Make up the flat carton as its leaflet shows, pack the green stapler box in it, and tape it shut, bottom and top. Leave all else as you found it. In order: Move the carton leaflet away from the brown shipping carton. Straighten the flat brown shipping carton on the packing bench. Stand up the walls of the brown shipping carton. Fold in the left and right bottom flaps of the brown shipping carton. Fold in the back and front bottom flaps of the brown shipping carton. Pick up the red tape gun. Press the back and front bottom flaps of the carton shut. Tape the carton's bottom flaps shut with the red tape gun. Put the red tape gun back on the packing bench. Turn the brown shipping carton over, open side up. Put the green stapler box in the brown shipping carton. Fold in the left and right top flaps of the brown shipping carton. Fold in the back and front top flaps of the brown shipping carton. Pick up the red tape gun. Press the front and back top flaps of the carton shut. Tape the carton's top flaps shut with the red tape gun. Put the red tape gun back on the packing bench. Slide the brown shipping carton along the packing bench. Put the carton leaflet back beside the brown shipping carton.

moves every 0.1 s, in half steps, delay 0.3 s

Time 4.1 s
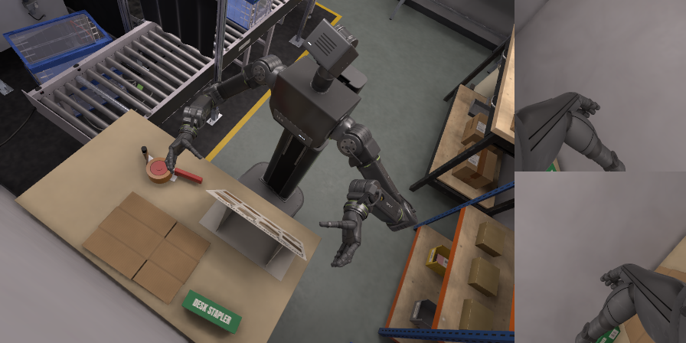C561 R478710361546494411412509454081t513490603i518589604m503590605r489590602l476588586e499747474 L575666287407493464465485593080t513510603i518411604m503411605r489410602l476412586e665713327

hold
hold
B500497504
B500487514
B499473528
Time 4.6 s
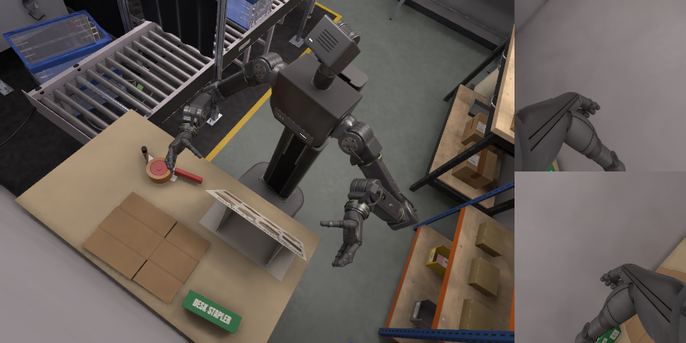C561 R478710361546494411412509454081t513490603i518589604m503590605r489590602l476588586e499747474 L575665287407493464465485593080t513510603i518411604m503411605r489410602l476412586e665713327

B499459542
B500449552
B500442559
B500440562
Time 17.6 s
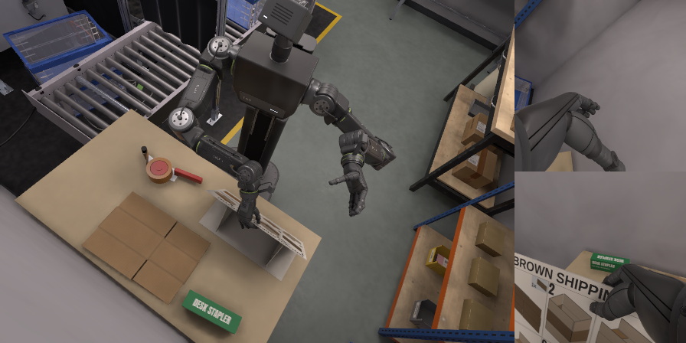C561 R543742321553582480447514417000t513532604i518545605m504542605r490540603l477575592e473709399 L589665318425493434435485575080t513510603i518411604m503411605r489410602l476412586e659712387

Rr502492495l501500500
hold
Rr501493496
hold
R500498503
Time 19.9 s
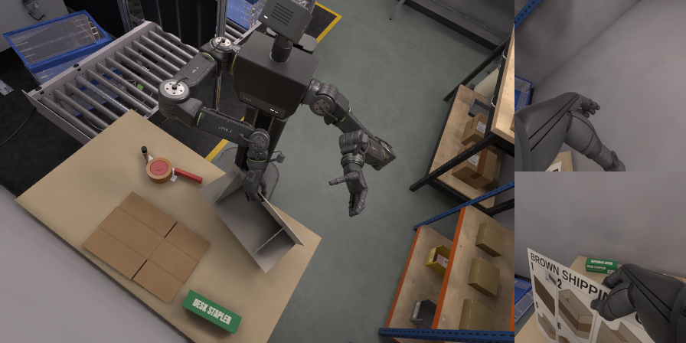C561 R540718339550582473437514424000t514534603i518544604m503541605r490537602l477573592e464674401 L589665318425493434435485575080t513510603i518411604m503411605r489410602l476412586e659712387

R372458538503516500500e422460583
R371460536503512500500e418480588
R370464535501510502500e419492593
R369466533e421504596
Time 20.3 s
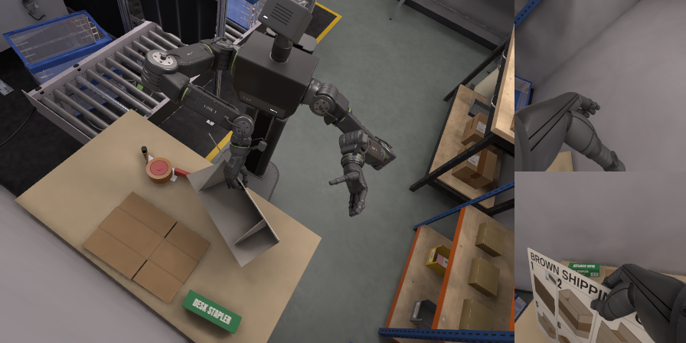C561 R522711344547582467428514432000t514534603i518544604m503541605r490537602l477573592e453661413 L589665318425493434435485575080t513510603i518411604m503411605r489410602l476412586e659712387

R367468534500504500500e425514601
R367472534500504500500e432518603
R366476537e440520605
R368478539501504502500
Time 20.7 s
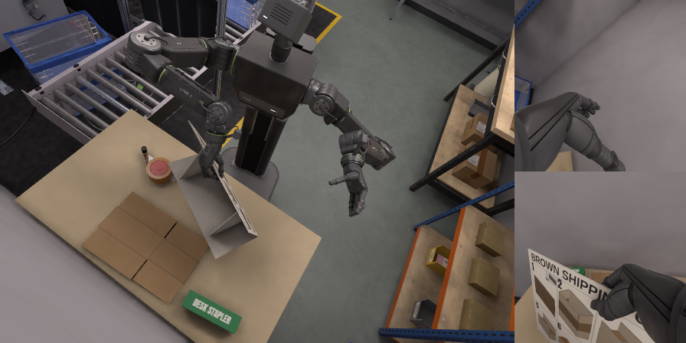C561 R501706349545582465425514435000t514534603i518544604m503541605r490537602l477573592e440661428 L589665318425493434435485575080t513510603i518411604m503411605r489410602l476412586e659713387

R369482540501506502500
R370486542502508499500
R371490543500510500500
R372492545500512500500
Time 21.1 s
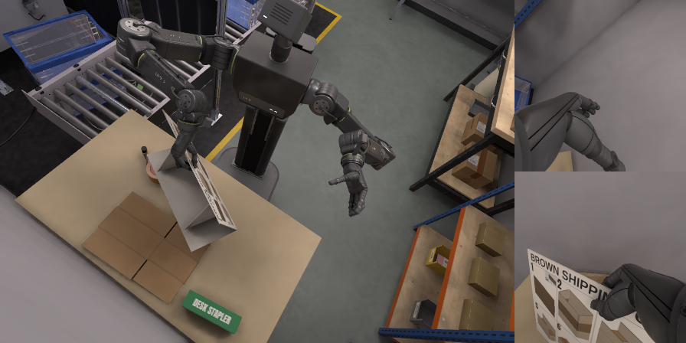C561 R480702354545582464424514436000t514534603i518544604m503541605r490537602l477573592e430664445 L588665318425493434435485575080t513510603i518411604m503411605r489410602l476412586e659713387

R372496545501516502500e482530584
R373498547501520502500t502535476i498478487r501496498e487530581
R375502548500522500500e492528575
R374504551500526500500
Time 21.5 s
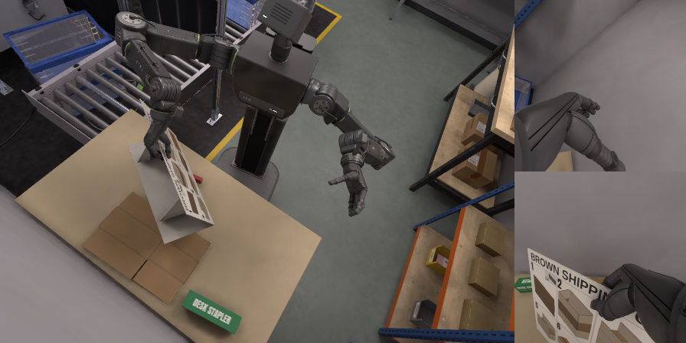C561 R459701361543582461420514441000t514534603i518544604m503541605r490537602l477573592e426670460 L588665318425493434435485575080t513510603i518411604m503411605r489410602l476412586e659713387

R374506551500530500500
R374508551501534502500
R377512552501536502500
R380512549501540502500
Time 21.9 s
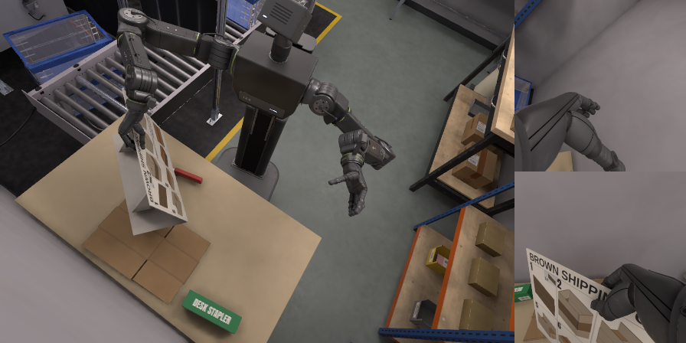C561 R438702368537582456413514452000t513534603i518544604m503541605r489538602l477573592e424675472 L588665318425493434435485575080t513510603i518411604m503411605r489410602l476412586e659713387

R383514550500542500500
R386514547500544500500
R389514545500546500500
R394514544501548502500
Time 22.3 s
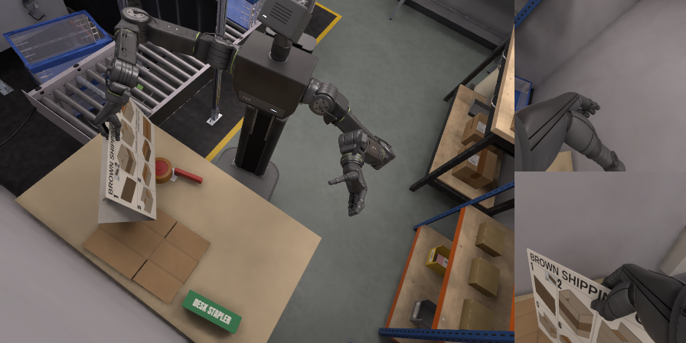C561 R418704375527582450405514471000t513534603i518544604m503541605r489538602l477573592e425680479 L588665318425493434435485575080t513510603i518411604m503411605r489410602l476412586e659713387

R399512541501548502500
R405512539500548500500
R410512535500548500500t501535476r502495497
R413512533500548500500e499490486
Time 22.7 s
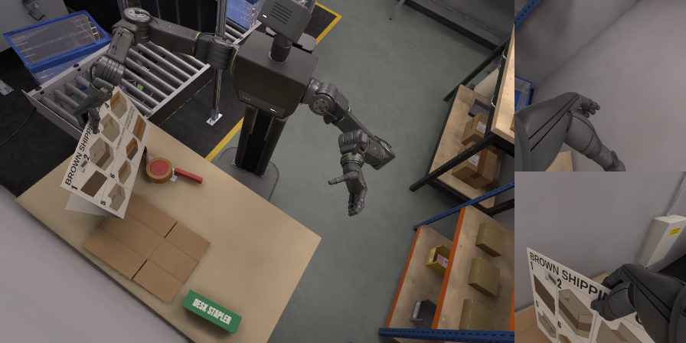C561 R400707382514582444401514496000t513534603i518544604m503541605r489538602l477573592e425682482 L588665318425493434435485575080t513510603i518411604m503411605r489410602l476412586e659713387

R416512531501546502500
R422510529501544502500
R432508525501538502500
R445506520501534502500
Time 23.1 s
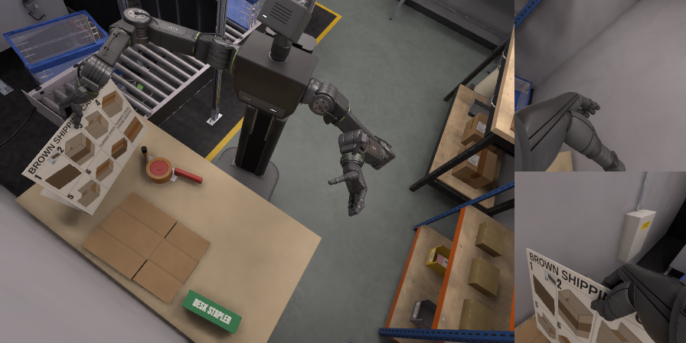C561 R385710387500582443403515521000t513534603i518544604m503541605r490538602l477573592e425681481 L588665318425493434435485575080t513510603i518411604m503411605r489410602l476412586e659712387

R459504515500526500500r500496498
R473500510498518501500
R486498508
R495496506500506500500r502495497
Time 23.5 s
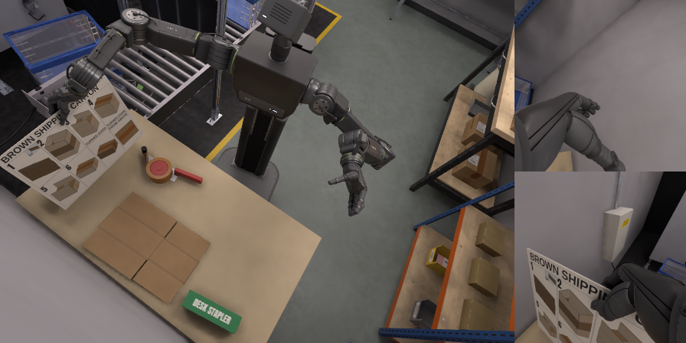C561 R374712390489582444409514539000t513534603i518544604m503541605r490538602l477573592e424680478 L588665318425493434435485575080t513510603i518411604m503411605r489410602l476412586e659712387

hold
R501496502
hold
hold
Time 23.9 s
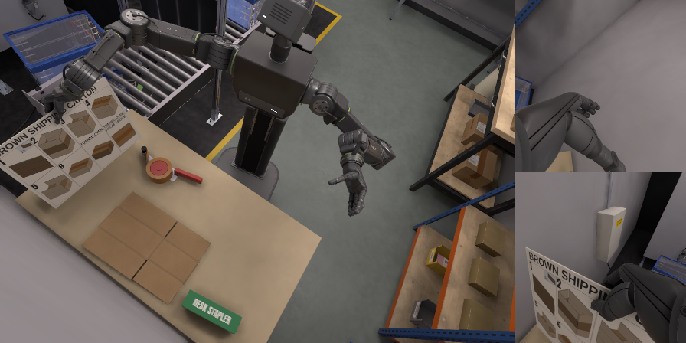C561 R372712391486582445411514543000t513534603i518544604m503541605r490538602l477573592e424680477 L588665318425493434435485575080t513510603i518411604m503411605r489410602l476412586e659712387

R500504503498496501500m501486491r500496498
R496512505497494502500
R490526507497488502500
R486538508495482504500
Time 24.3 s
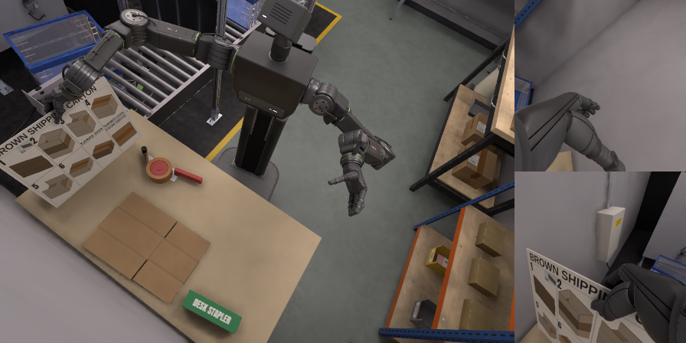C561 R372712391486582445411514543000t513534603i518544604m503541605r490538602l477573592e424680477 L588665318425493434435485575080t513510603i518411604m503411605r489410602l476412586e659712387

R483550507492480503500
R483558510492478503500
R487562509494482502500t501535477m501487492r502495497
R490562507495488504500
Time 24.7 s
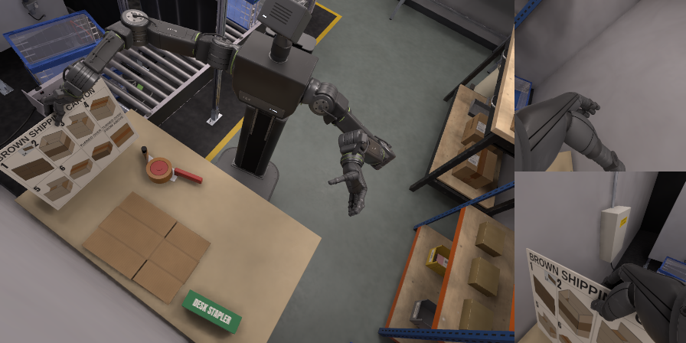C561 R369718391489581442408514536000t513533603i518544604m504541605r489538602l477573592e424683479 L588665318425493434435485575080t513510603i518411604m503411605r489410602l476412586e659712387

R495562506
R496558505498496501500
R493550507m502486491
R487540509
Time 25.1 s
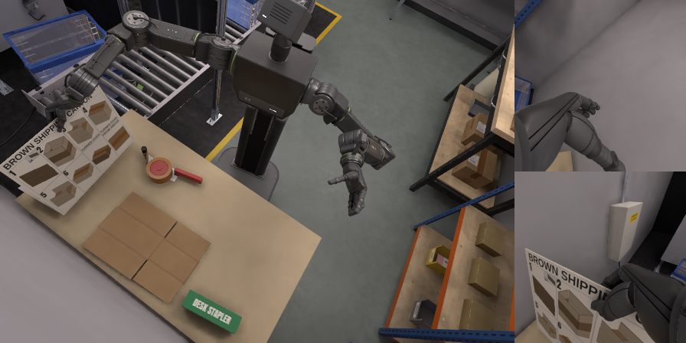C561 R367728392493579439405513528000t513533603i518544604m503541605r490538602l477573592e425685481 L588665318425493434435485575080t513510603i518411604m503411605r489410602l476412586e659712387

R481530514
R476522518
R472520520
R471518518
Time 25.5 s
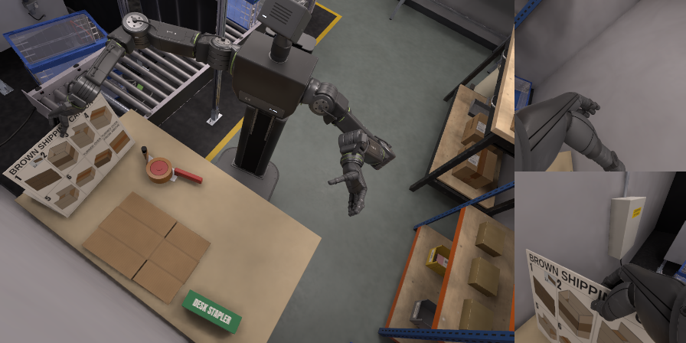C561 R365736393494579439405513527000t513533603i518544604m503540605r490537602l477573592e424687481 L588665318425493434435485575080t513510603i518411604m503411605r489410602l476412586e659712387

R473516517
R474516516
R479512512r501497498
R484508509t500528485i498482491m501490494r501498499
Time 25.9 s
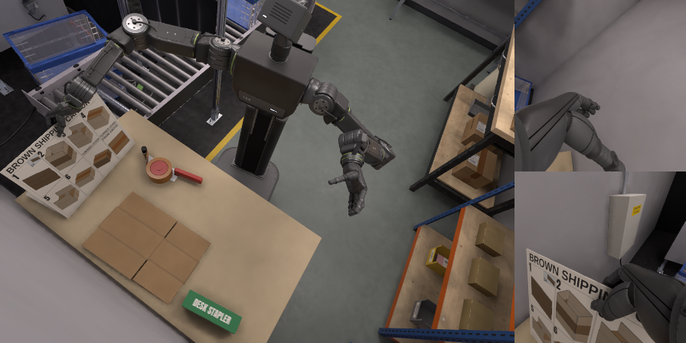C561 R360739395494579438405513527000t513533603i518544604m503540605r490537601l477573592e424687480 L588665318425493434435485575080t513510603i518411604m503411605r489410602l476412586e659712387

Rt499510496i499494497m500497498r500499500
R498500504t500499500i500500499m500501500r500501500
Rt499499500i500501500m500501500r500501500l500501500
Rt499498500i500501500m500502500r500502500l500502499
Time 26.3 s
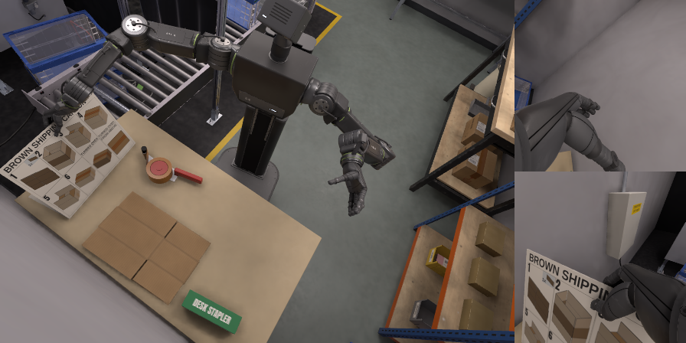C561 R357741397494579439405514527000t514533603i518545605m503540605r490537602l477573592e424687479 L588665318425493434435485575080t513510603i518411604m503411605r489410602l476412586e659712387

Rt499498500i500502500m500502500r500503500l500503499
Rt499495500i500505500m500507500r499507501l500506498
Rt500489501i500513500m500513500r499516501l499510496
Rt500485501i500519500m500516500r498521501l499512494
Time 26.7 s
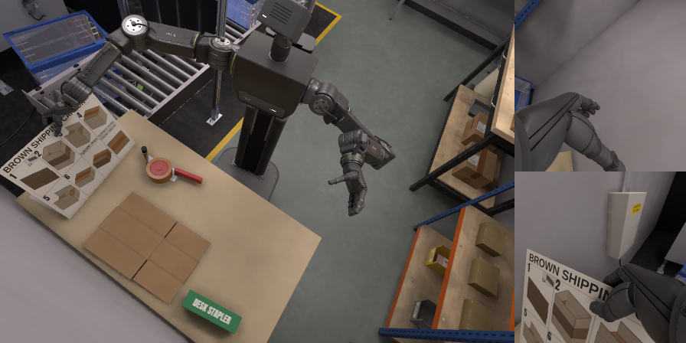C561 R357741397494579439405513527002t513531604i518548605m503543605r490539602l477573592e424688479 L588665318425493434435485575080t513510603i518411604m503411605r489410602l476412586e659712387

Rt500482500i500519500m500518500r499525500
Rt500487500i500511500m500516500r500516500l500506497
Ri500504500m500510500l500504498
Rr501504499l500504498
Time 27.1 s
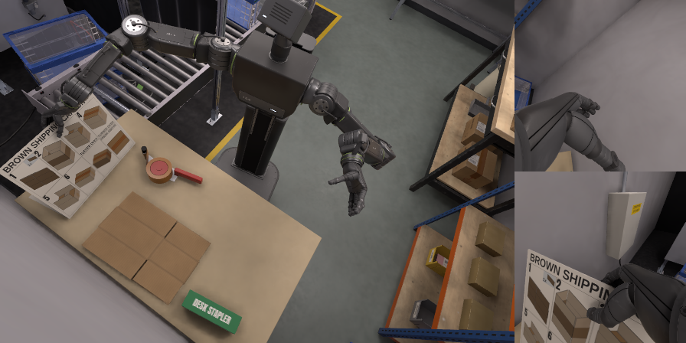C561 R357741397494579439405513527034t513516605i518566605m503560605r489560603l476583588e424688479 L588665318425493434435485575080t513510603i518411604m503411605r489410602l476412586e659712387

hold
hold
hold
Rl500499500
